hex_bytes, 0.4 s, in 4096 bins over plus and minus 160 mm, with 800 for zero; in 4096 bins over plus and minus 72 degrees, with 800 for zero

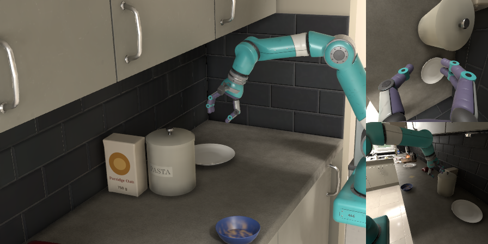R 91 597 1743, -41 90 11, -77 -41 49, 49, tips 0 -32 122, 10 32 123, -10 32 123. Camera 846, -2 33 94, 100 4 0

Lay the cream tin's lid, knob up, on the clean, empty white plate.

9119E996F7557E437C871800800800800800800800800800
